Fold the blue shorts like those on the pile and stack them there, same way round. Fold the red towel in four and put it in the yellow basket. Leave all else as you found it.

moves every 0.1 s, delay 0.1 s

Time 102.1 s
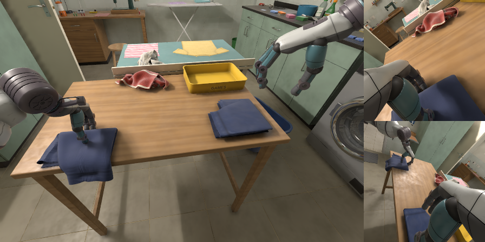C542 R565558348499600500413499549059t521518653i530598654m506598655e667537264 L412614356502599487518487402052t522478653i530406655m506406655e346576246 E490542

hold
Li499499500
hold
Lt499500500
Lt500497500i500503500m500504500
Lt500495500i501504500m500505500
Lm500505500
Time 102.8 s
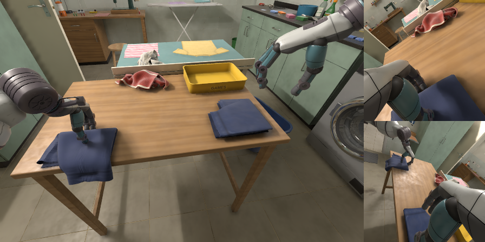C542 R565558348499600500413500549059t521518653i530598654m506598655e667537264 L412614356502599487517487402049t521477653i529406654m506409655e346576246 E490542

Lt500495500i500504500m500505500
Lt500496500i500504500m500505500
Lt500495500i500504500m500505500
Lt500495500i500504500m500505500
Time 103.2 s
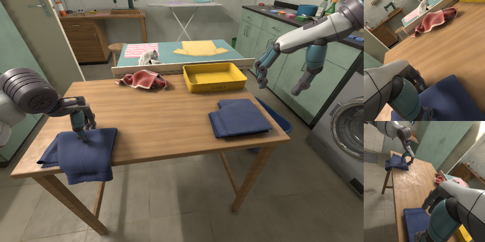C542 R565558348499600500413500549059t521518653i530598654m506598655e667537264 L412614356502599487518487402042t521474653i530408654m506414655e346576246 E490542

L500505499t500495500i500504500m500505500
Lt500494500i500504500m500506500
Lt500494500i500505500m500506500
Lt500493499m500506499
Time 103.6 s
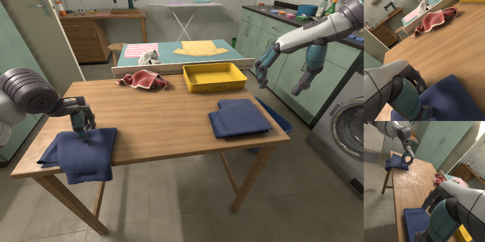C542 R565558348499600500413500549059t521518653i530598654m506598655e667537264 L412614355502599487518487402035t521471654i530411654m506420655e346576246 E490542

L500505500t500493499i500505500m500506499
Lt500498499i500505500m500506499
Li500505500m500505500
Li500505500m500505500
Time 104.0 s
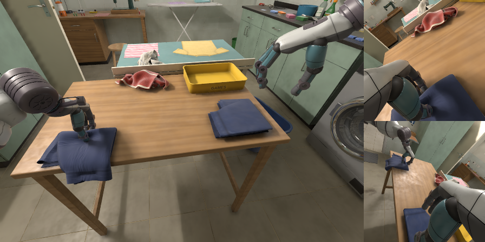C542 R565558348499600500413500549059t521518653i530598654m506598655e667537264 L412614356502599487518487402028t521469654i530416655m506425655e346576246 E490542

Li500505500m500506500
Li500505500m500506499
Li500505500m500507499
Li500506500m500507499
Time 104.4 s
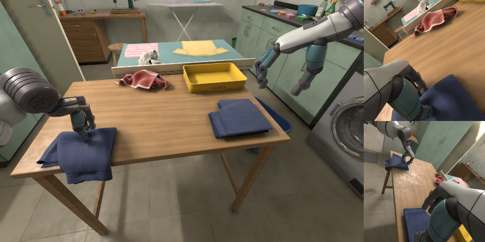C542 R565558348499600500413500549059t521518653i530598654m506598655e667537264 L412614356502599487518487402025t521470653i530420655m506429655e346576246 E490542

Li500506500m500507499
L500505499i500506500m500507499
Li500507500m500507499
Li500507499
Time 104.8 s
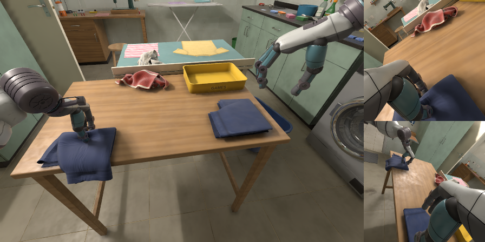C542 R565558348499600500413500549059t521518653i530598654m506598655e667537264 L412614356502599487518486402019t521470653i530426655m506435655e346576246 E490542

Li500508499
Li500507499
Li500506500
Li500506500
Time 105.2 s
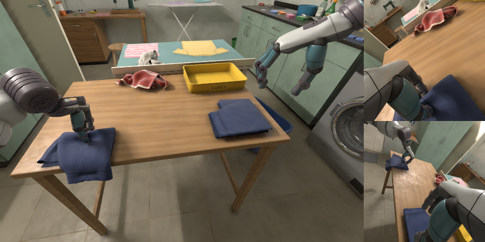C542 R565558348499600500413500549059t521518653i530598654m506598655e667537264 L412614355502599486518486403013t521470653i530434655m506439655e346576246 E490542

Lt500495500i500503500
Lt501482497i500509496m501505498
Lt503468491i499517492m501509495
Lt504458485i499523488m501512493
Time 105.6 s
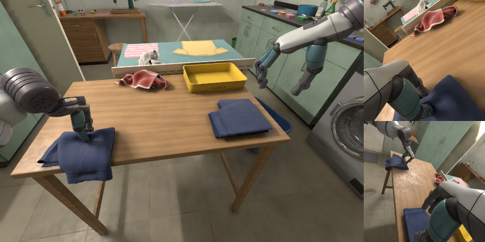C542 R565558348499600500413500549059t521518653i530598654m506598655e667537264 L412614355502599486518486403007t521468654i530441654m506440654e346576246 E490542

L500505500
Li499519490
Lm503509495
Lt505462486i499522489
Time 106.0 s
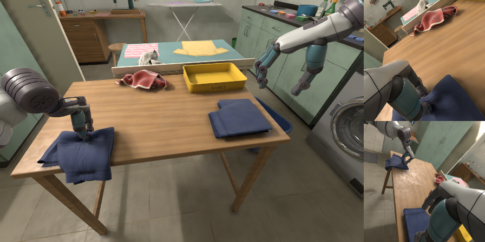C542 R565558348499600500413499549059t521518653i530598654m506598655e667537264 L412615355502599486517486403003t520464653i529440654m504442653e346576246 E490542

Li499523489
Lt505462486m502510494
hold
Lt505461486
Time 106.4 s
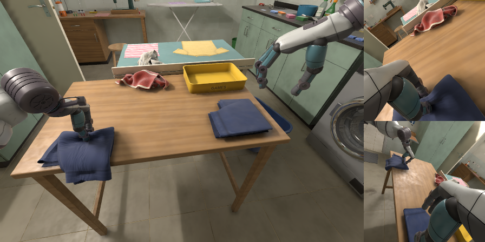C542 R565558348499600500413499549059t521518653i530598654m506598655e667537264 L412615355502599486518486403003t521464653i530440654m507441654e346576246 E490542

hold
Lm499511494
hold
hold
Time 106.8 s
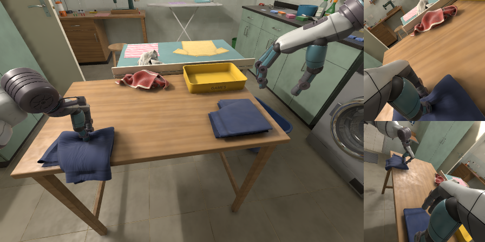C542 R565558348499600500413499549059t521518653i530598654m506598655e667537264 L412615355502599486518486403003t521464653i530440654m506440654e346576246 E490542

Lt505461485
hold
L500503501
L500500501
L500494501500500500500
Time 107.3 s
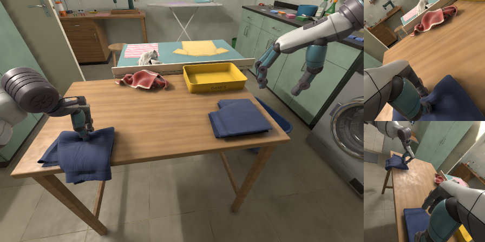C542 R565558348499600500413500549059t521518653i530598654m506598655e667537264 L412614355502599486517486403003t521464653i530440654m504441654e346576246 E490542

L500487502499500499500
L500481502
L500478502498500500500
L500476502498499500500
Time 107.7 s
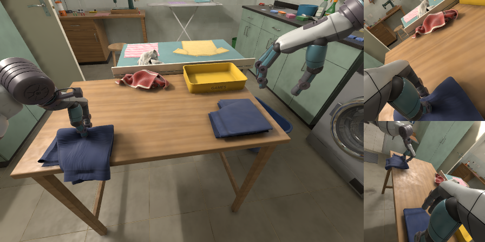C542 R565558348500600500413500549059t521518653i530598654m506598655e667537263 L412608356503599484517484403003t521463653i530440654m504441654e347574248 E490542

L500475502
L499476501498500500500
L500475501
L500475501498500499500e501487509
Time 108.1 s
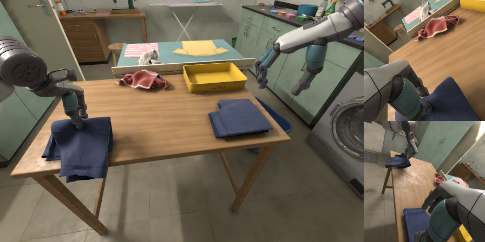C542 R565558348500600500413500549059t521518653i530598654m506598655e667537263 L412598356503598482518482403002t521463653i530440654m504441654e348571252 E490542

R500500500 L501476501
L500476501499500500500
L500476501498500500500
L501475501
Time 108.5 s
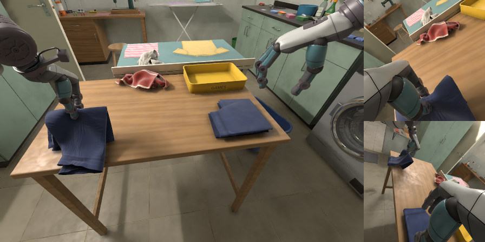C542 R565558348500600500413500549059t521518653i530598654m506598655e667537263 L412587357504598480518480404002t521463653i530440654m504441654e348566255 E490542

L501476501498501500500
L501475500498502500500
L503473500499504500500
L504472501499505500500
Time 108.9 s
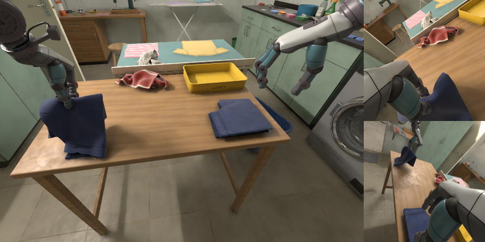C542 R565558348500600500413500549059t521518653i530598654m506598655e667537263 L413575357504597478514477404002t521463653i530440654m504441654e350561260 E490542

L504471501499505500500
L505472501498506500500e504484511
L506474501498506500500e505485512
L507478501499505500500
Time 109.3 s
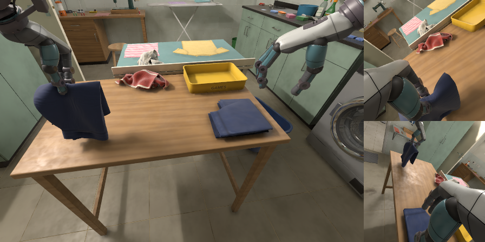C542 R565558348500600500413500549059t521518653i530598654m506598655e667537263 L415564357502597476507475403002t521463653i530440654m504441654e351557264 E490542

L507484502499505500500
L508489502498507500500
L509493502498509500500e504492507
L510495502499509500500e501486503
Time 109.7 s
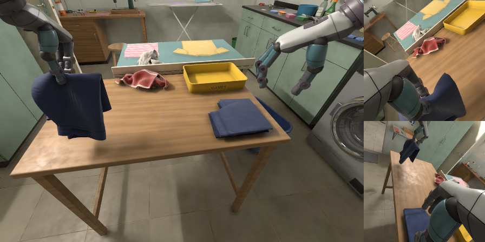C542 R565558348500600500413500549059t521518653i530598654m506598655e667537263 L418557358499596473496473404002t521463653i530440654m504441654e354552269 E490542

L511495502499510501500e501486503
L512495501499510501500
L513497502498510500500
L514497503498510500500
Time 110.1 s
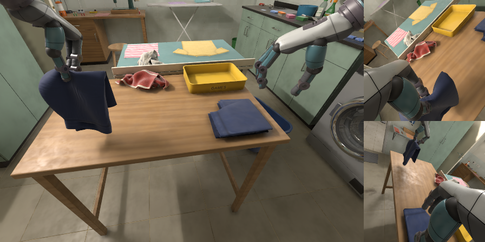C542 R565558348500600500413500549059t521518653i530598654m506598655e667537264 L422556358494596472484472405002t521463653i530440654m504441654e355549271 E490542

L515497503499510500500
L517497502499510500500
L518497502498510500500
L518498503498510501500i498524488
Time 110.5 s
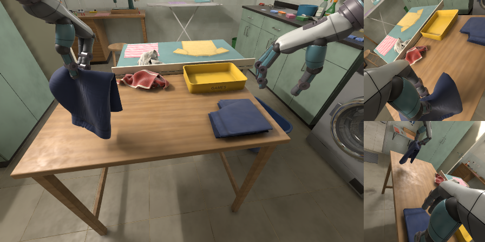C542 R565558348500600500413500549059t521518653i530598654m506598655e667537263 L429555360490595471470470410002t522463653i530440654m504441654e359549276 E490542

L519498504499509501500
L520498503499509500500
L521498503499510500500e510493511
L521499503498510500500e507485508
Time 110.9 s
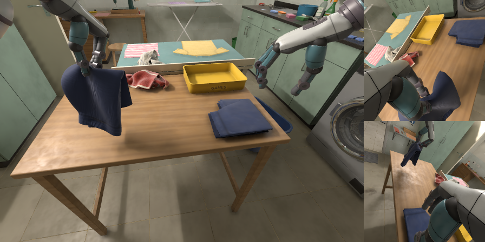C542 R565558348500600500413500549059t521518653i530598654m506598655e667537263 L437554361485595471457468416002t522463653i530440654m504441654e365548282 E490542

L519499503499508500500e507485508
L515499502499506500500e507493507
L510500501499505500500
L506500501
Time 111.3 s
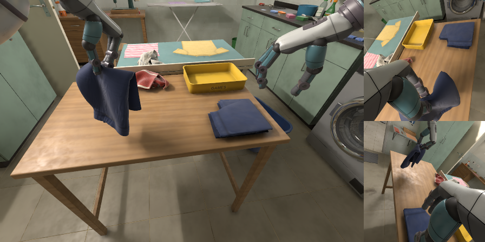C542 R565558348499600500413500549059t521518653i530598654m506598655e667537263 L445554362481594472448466422002t522463653i530440654m504441654e368543286 E490542

hold
L500499500
hold
hold
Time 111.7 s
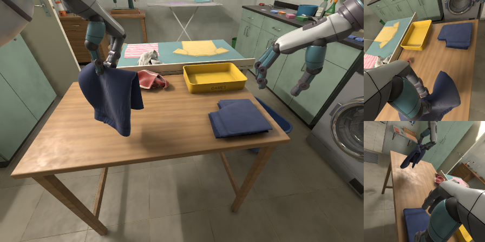C542 R565559348499600500413500549059t521518653i530598654m506598655e667537263 L446554362481594472447466422002t522463653i530440654m504441654e369543287 E490542

hold
hold
hold
hold
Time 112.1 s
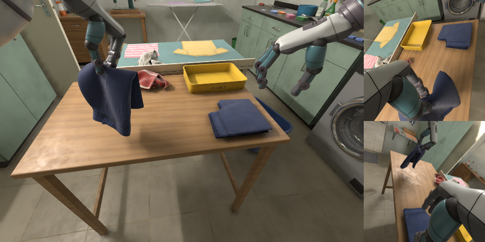C542 R565559348499600500413500549059t521518653i530598654m506598655e667537263 L446554362481594472447466422002t522463653i530440654m504441654e369543287 E490542

hold
hold
hold
hold
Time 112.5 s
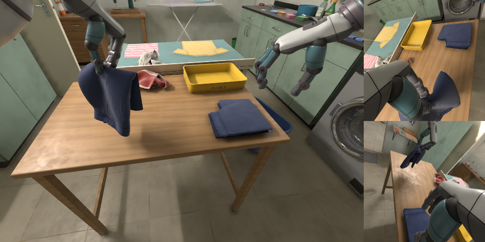C542 R565559348499600500413500549059t521518653i530598654m506598655e667537263 L446554362481594472447466422002t522463653i530440654m504441654e369543287 E490542

hold
hold
hold
hold
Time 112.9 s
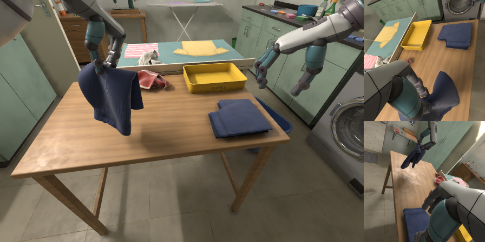C542 R565559348499600500413500549059t521518653i530598654m506598655e667537263 L446554362481594472447466422002t522463653i530440654m504441654e369543287 E490542

hold
hold
hold
hold
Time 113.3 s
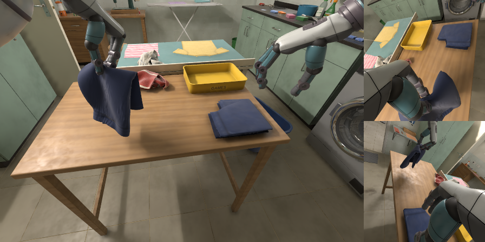C542 R565559348499600500413500549059t521518653i530598654m506598655e667537263 L446554362481594472447466422002t522463653i530440654m504441654e369543287 E490542

hold
hold
hold
hold
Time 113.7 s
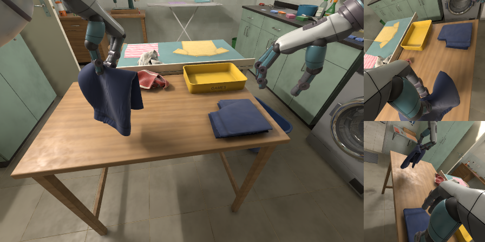C542 R565559348499600500413500549059t521518653i530598654m506598655e667537263 L446554362481594472447466422002t522463653i530440654m504441654e369543287 E490542

hold
hold
hold
hold
hold
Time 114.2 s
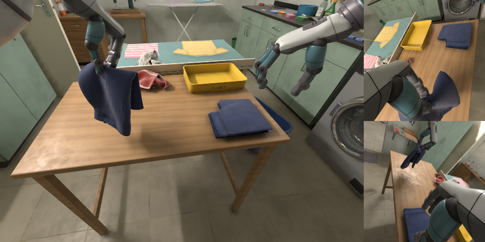C542 R565559348499600500413500549059t521518653i530598654m506598655e667537263 L446554362481594472447466422002t522463653i530440654m504441654e369543287 E490542

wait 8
B500499500
B501495500
B501489500
B502482500
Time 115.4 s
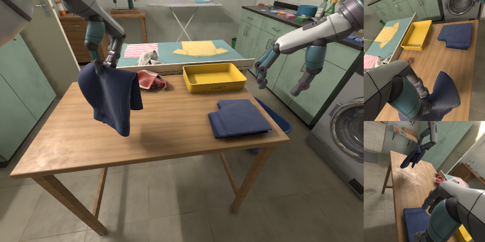C542 R565558348500600500413500549059t521518653i530598654m506598655e667537263 L446554362481594472447466422002t522463653i530440654m504441654e369543287 E490542

B502477500
B503473500
B503470500
B503467500
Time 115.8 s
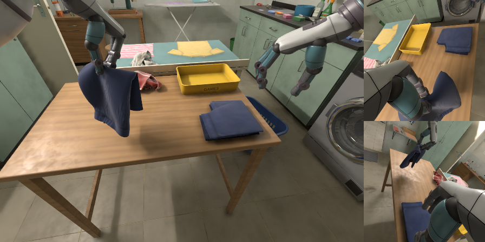C542 R565559348500600500413500549059t521518653i530598654m506598655e665537263 L446554362481594472447466422002t522463653i530440654m504441654e367543287 E490542

B503465500
B503464500
B504465499
B504466499
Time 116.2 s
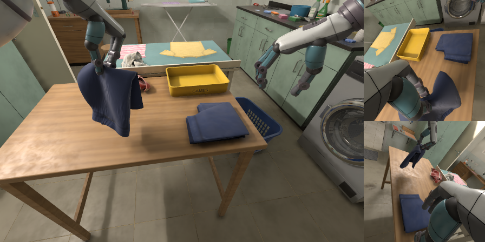C542 R565559348499600500413500549059t521518653i530598654m506598655e667537263 L446554362481594472447466422002t522463653i530440654m504441654e369543287 E490542

B503468500
B502471501
B502475500
B502479499
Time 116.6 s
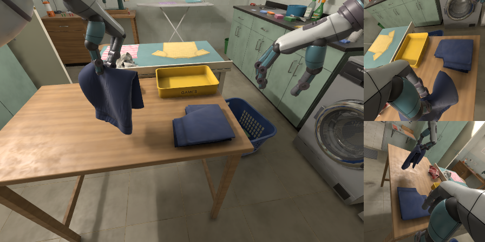C542 R565559348499600500413499549059t521518653i530598654m506598655e665537263 L446554362481594472447466422002t522463653i530440654m504441654e367543287 E490542

B502484500
B501489500
hold
hold
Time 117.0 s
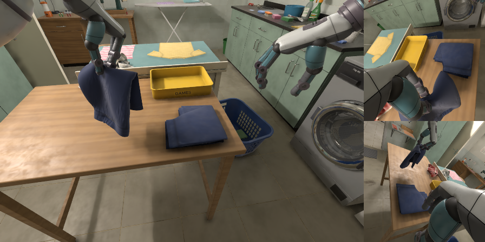C542 R565559348499600500413499549059t521518653i530598654m506598655e667537263 L446554362481594471447466422002t522463653i530440654m504441654e369543287 E490542

hold
hold
hold
hold
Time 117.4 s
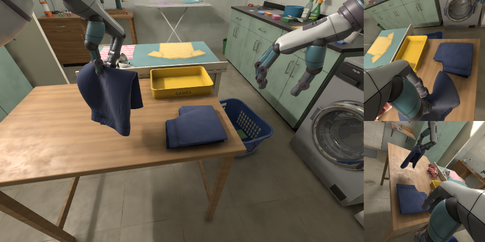C542 R565559348500600500413500549059t521518653i530598654m506598655e667537263 L446554362481594472447466422002t522463653i530440654m504441654e369543287 E490542

hold
hold
hold
hold
